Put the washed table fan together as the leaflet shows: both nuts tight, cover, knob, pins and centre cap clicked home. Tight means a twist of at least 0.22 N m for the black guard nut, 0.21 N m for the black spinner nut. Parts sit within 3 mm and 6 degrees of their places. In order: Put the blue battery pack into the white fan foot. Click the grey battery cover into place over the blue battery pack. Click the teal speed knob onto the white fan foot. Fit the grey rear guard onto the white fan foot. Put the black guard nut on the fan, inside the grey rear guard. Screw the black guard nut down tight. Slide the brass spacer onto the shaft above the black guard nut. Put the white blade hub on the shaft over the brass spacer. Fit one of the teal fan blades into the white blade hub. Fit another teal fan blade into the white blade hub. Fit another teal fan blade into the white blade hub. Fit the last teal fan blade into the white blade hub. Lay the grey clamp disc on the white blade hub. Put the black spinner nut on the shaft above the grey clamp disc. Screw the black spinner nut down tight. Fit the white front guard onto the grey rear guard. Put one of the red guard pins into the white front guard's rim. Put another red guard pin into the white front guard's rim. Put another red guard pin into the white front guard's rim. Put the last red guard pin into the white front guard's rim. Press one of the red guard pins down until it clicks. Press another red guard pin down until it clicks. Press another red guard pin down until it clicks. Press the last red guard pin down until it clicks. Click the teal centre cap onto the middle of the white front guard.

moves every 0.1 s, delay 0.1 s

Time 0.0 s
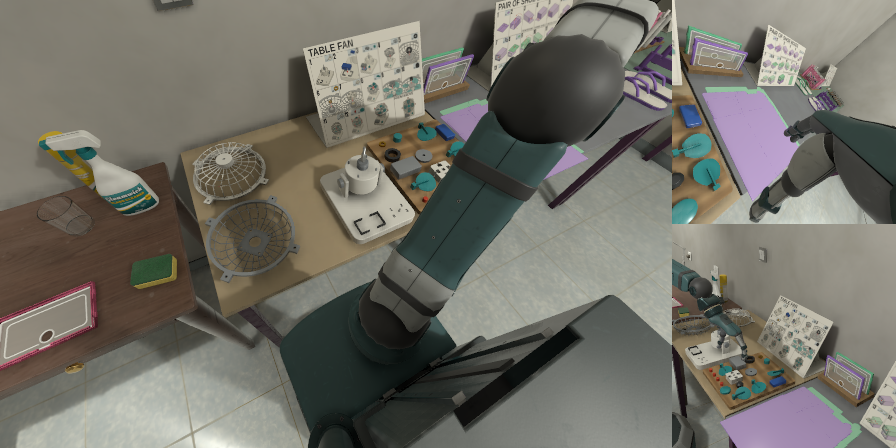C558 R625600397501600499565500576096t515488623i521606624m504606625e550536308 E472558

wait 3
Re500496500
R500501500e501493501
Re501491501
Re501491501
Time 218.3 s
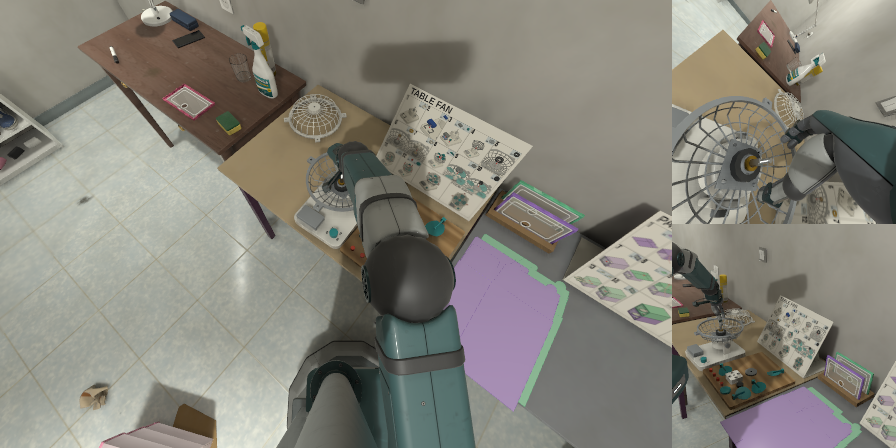C565 R506669374523597512456499590071t515504625i521590625m504590625e521574267 E590565

R501499500 B500500466
R502499500 B500500453
B500500443
B500500435
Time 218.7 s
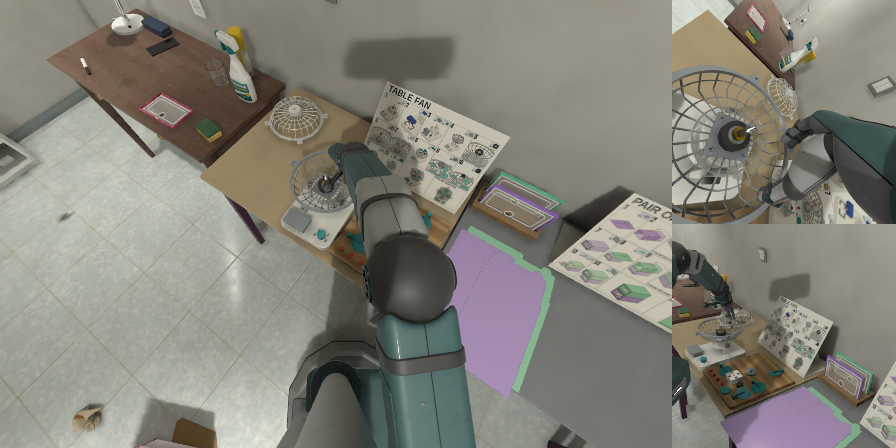C565 R507669374523597512456500590071t515504625i521590625m504590625e521574267 E590565

R500500500 B500500428
R501500500500501500500 B500500424
B500500423
B500500424
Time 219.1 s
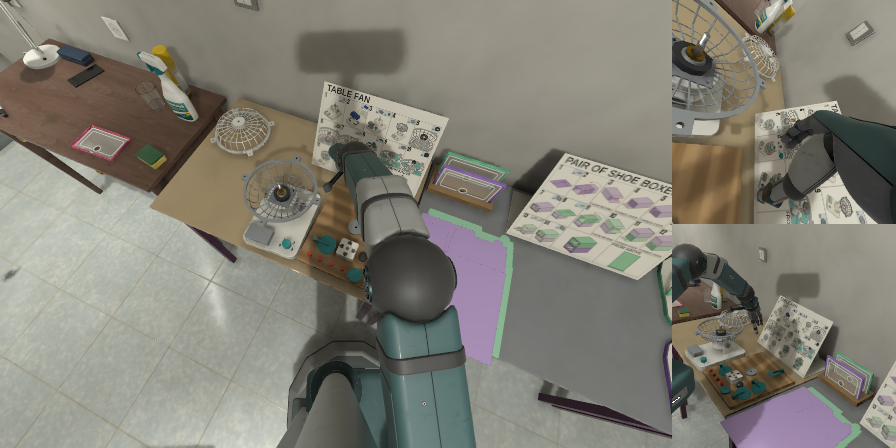C565 R507669374523597512456500590071t515504625i521590625m504590625e521574267 E590565

R500500499500500500500 B500500426
R500500499 B500500431
B500500440
R499499500 B500500449
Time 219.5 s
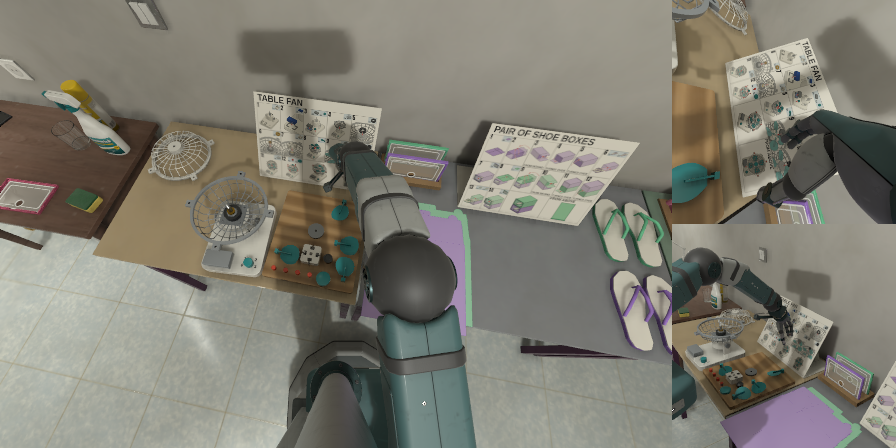C565 R507669374523597511457500590071t515504625i521590625m504590625e521574267 E590565

B500500460
R499500500 B500500473
B500500486
R498500499 B496500496
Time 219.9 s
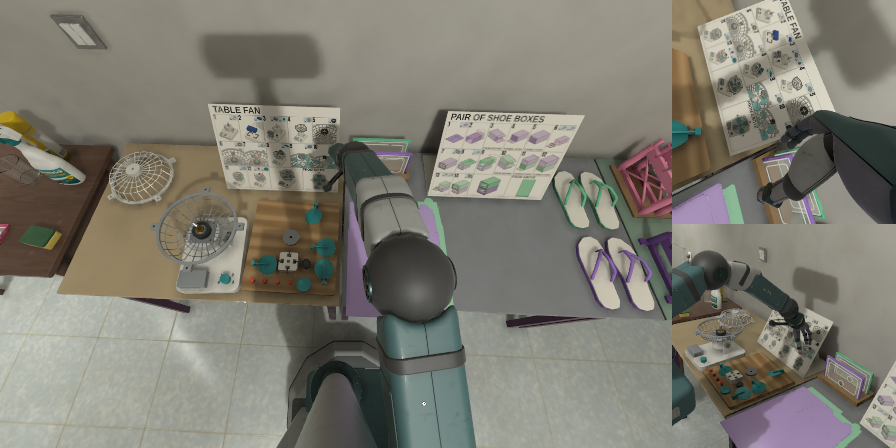C565 R507669374523597511457500590071t515504625i521590625m504590625e520574267 E590565

B487500500
B474500501
B462500501
B451500501
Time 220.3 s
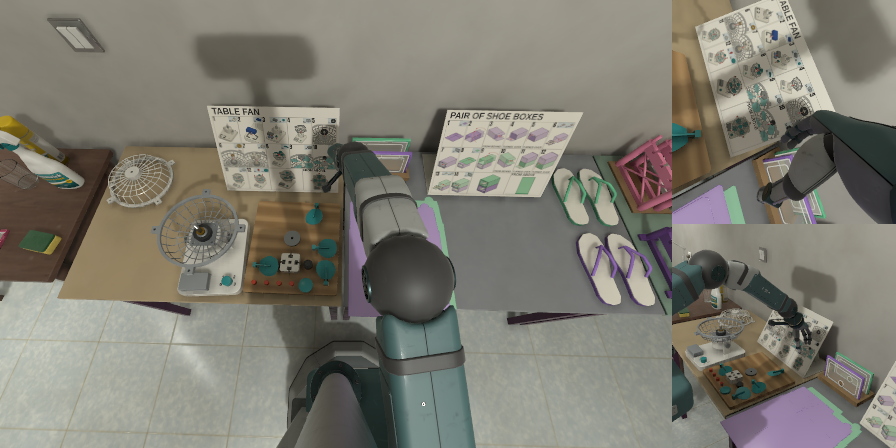C565 R506669374522597512456499590071t515504625i521590625m504590625e520574267 E590565

B443500501
B438500500
B436500500
B435500500
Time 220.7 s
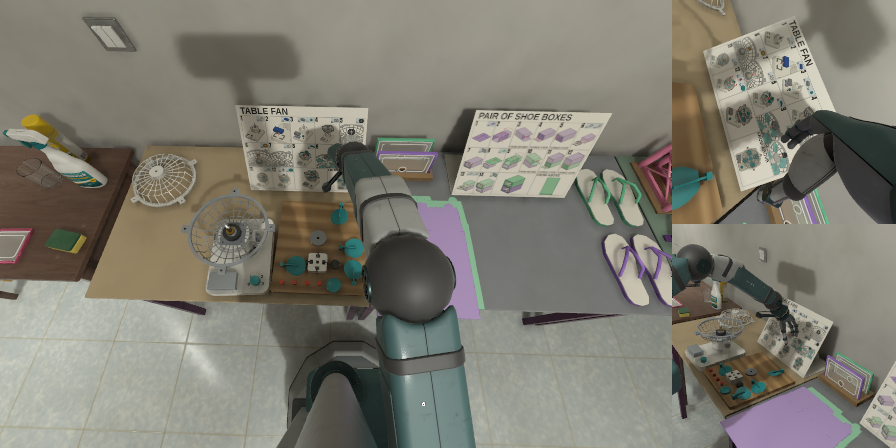C565 R506669374522597511456499590071t515504625i521590625m504590625e521574267 E590565

B439500500
R500499500 B445500500
B453500500
B464500500
